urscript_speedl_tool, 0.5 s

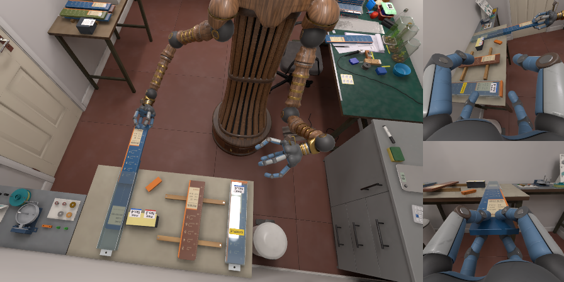R -465 1235 682, -12 3 -99, -69 72 10, 19, tips 0 -22 176, 20 -2 176, -2 17 175, -17 2 174. L 258 967 354, -89 43 -15, -33 -39 86, 120, tips 0 70 179, 69 0 179, 0 -69 179, -69 0 179. Base. Camera 1262, 0 90 43, 100 0 0

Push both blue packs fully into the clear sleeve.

speedl(in_tool([-0.002, -0.003, 0.197, 0.02, 0.01, 0.00]), a=5) # right
rq_move(250) # right
set_thumb([0.000, 0.000, 0.000]) # right
set_index([0.000, 0.000, 0.000]) # right
set_middle([0.000, 0.000, 0.000]) # right
set_ring([0.000, 0.000, 0.000]) # right
speedl(in_tool([0.000, 0.000, 0.000, 0.00, 0.00, 0.00]), a=5) # left
rq_move(98) # left
set_thumb([0.000, 0.000, 0.000]) # left
set_index([0.000, 0.000, 0.000]) # left
set_middle([0.000, 0.000, 0.000]) # left
set_ring([0.000, 0.000, 0.000]) # left
set_base([0.000, 0.000, 0.000])
